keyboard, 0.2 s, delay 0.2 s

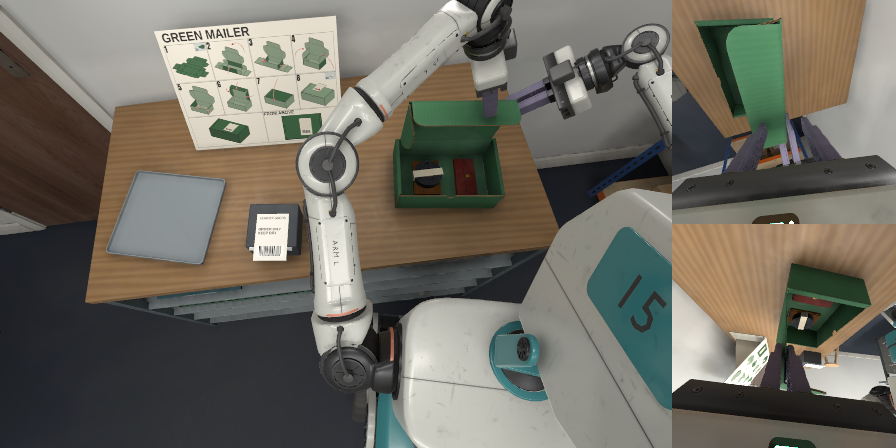R 317 641 500, -76 65 -1, 2 1 -100, 9. L 275 564 491, 37 91 17, -6 -16 98, 64. Base. Camera 819, -5 93 36, 100 5 0

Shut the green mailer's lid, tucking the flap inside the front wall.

R> z21 L> d1 f4 s6 k1 x22
